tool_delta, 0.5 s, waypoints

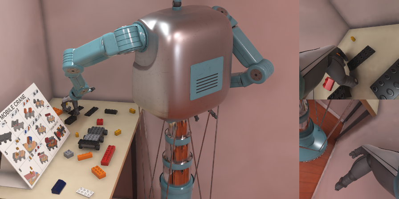R 292 994 1750, 41 91 -4, -78 38 50, 96, tips 15 -12 123, 21 106 124, 4 106 125. L -430 981 1782, 0 100 0, 85 0 -52, 26, tips 16 -18 107, 16 -75 108, 6 -43 74. Base. Camera 982, 0 45 89, 100 1 0

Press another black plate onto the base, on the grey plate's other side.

R500500500t500500500i500500500 L500499506500501499501t500500500i500500500m500500500 B500500500
